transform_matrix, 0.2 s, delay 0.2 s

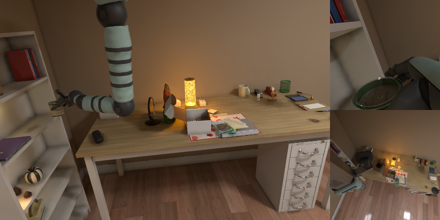R -143 548 1037, -56 63 -54, 67 73 15, 78, tips 23 7 124, 27 112 122, 5 89 126, -14 81 122, -40 102 103. Base. Camera -474 -762 1439, 62 68 -38, 71 -70 -9
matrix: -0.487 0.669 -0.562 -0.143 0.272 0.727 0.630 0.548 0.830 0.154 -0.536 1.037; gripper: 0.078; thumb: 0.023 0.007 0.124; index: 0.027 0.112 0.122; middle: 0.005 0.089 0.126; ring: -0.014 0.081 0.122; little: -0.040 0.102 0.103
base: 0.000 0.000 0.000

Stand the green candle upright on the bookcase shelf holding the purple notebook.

matrix: -0.484 0.674 -0.558 -0.201 0.276 0.722 0.634 0.608 0.830 0.154 -0.536 1.013; gripper: 0.063; thumb: 0.022 0.036 0.119; index: 0.027 0.113 0.121; middle: 0.005 0.072 0.124; ring: -0.013 0.072 0.121
